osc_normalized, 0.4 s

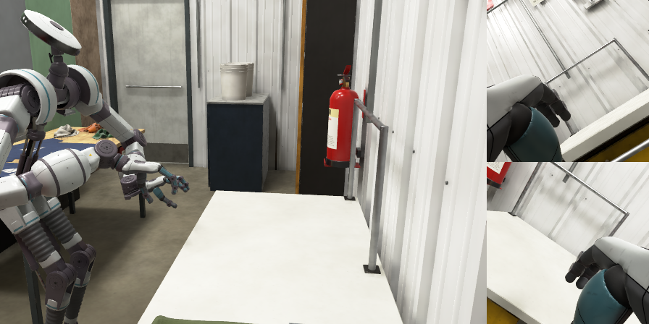R 610 -244 962, 41 4 -91, 91 8 41, 81, tips 21 8 153, 30 108 155, 6 109 154. L 575 104 825, 83 -5 -56, -56 4 -83, 80, tips 21 -8 153, 30 -108 155, 5 -109 154. Base. Camera 1114 -1736 1502, -13 96 -26, 99 13 0

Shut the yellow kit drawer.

[0.000, 0.000, 0.000, 0.000, 0.000, 0.000, -0.36, 0.000, 0.000, 0.000, 0.000, 0.000, 0.000, 0.000, 0.000, 0.000, -0.025, 0.206, 0.229, 0.004, 0.202, 0.000, -0.35, 0.000, 0.000, 0.000, 0.000, 0.000, 0.000, 0.000, 0.000, 0.000, 0.000, 0.000, 0.000]
